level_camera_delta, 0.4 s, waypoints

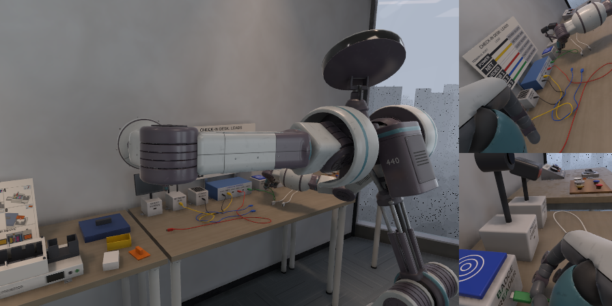R 262 595 1894, -33 80 50, 85 1 53, 0, tips 23 50 132, 30 63 135, 9 54 81. L -242 338 1128, 0 98 19, -31 18 -94, 10, tips 22 -37 154, 23 -79 155, 9 -55 93. Base. Camera 1425, 0 18 98, 100 0 0

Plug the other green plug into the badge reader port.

R502499499500500500504t501490502i497513501m499501510 L500500500500500500499t500500500i499499500m500500500 B500500500
